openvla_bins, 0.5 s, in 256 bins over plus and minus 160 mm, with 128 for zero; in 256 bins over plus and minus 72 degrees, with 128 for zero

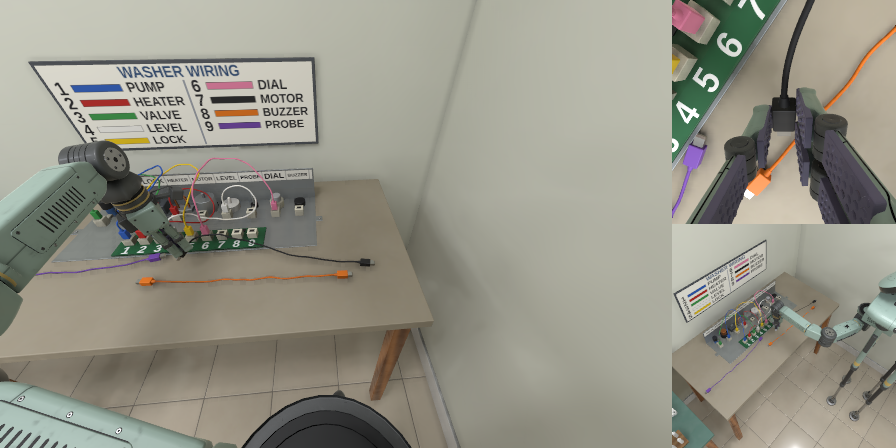R -394 53 625, 12 66 75, 66 51 -55, 17. Base. Head -5 42. Camera 552, 0 -74 -67

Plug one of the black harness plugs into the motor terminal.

118 107 117 165 112 79 0 128 128 128 128 128
